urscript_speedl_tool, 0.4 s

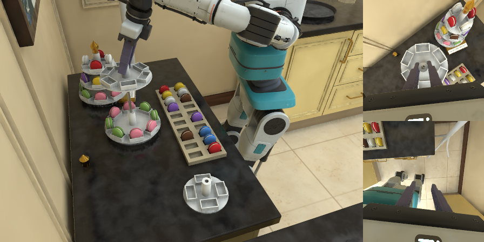R 98 458 1316, 0 100 0, -10 0 99, 50. L -180 453 803, -34 94 6, 18 1 98, 25. Base. Camera 707, 0 64 77, 100 1 0

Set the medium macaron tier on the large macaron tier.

speedl(in_tool([0.000, 0.000, 0.000, 0.00, 0.00, 0.00]), a=5) # right
rq_move(155) # right
speedl(in_tool([-0.012, -0.003, 0.028, -0.01, 0.00, -0.03]), a=5) # left
rq_move(255) # left
set_base([0.000, 0.000, 0.000])
